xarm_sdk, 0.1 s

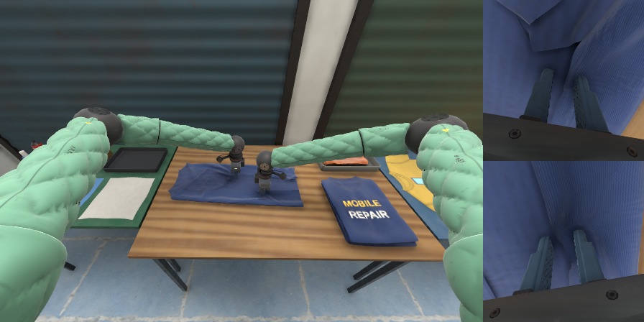R 699 -106 818, -1 0 -100, -100 2 1, 24. L 812 30 819, 0 0 -100, 100 0 0, 24. Base. Head 0 41. Camera 151 -1 1515, 75 0 -67, 0 -100 0
right.set_servo_cartesian([699.4, -105.6, 818.0, 179.7, 0.1, -91.0])
right.set_gripper_position(185)
left.set_servo_cartesian([812.0, 29.9, 818.9, 179.7, -0.2, 90.1])
left.set_gripper_position(183)
base.move(0.0, 0.0, 0.0)
head.move(0.1, 41.2)

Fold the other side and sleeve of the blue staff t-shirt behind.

right.set_servo_cartesian([704.5, -105.4, 818.3, 179.7, 0.1, -91.0])
right.set_gripper_position(216)
left.set_servo_cartesian([807.1, 29.6, 819.3, 179.8, -0.3, 90.1])
left.set_gripper_position(214)
head.move(0.1, 41.1)
